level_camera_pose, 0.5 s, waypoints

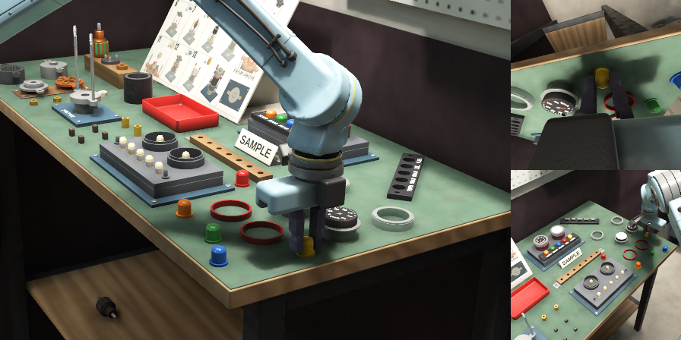R 87 476 994, 0 100 -1, -84 -1 -54, 18. Camera 496, 1 36 93, 100 -3 0
R522619499500600499416499446018

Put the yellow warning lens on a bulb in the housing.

R522616499500600500416500446016
